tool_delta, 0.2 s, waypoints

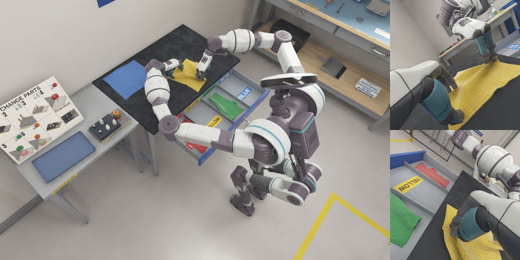R 136 1299 1260, -1 100 0, -66 -1 -75, 0, tips 19 50 154, 29 65 156, 5 56 152. L -41 1303 1300, 25 93 29, -61 38 -69, 58, tips 21 -19 153, 30 -97 155, 6 -97 155. Base. Camera 2158, 6 84 54, 100 -7 0

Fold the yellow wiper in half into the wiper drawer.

R500500500t505532486i500476490m501495497 L501507498500500500505t500505500i500500500m500500500 B500500500
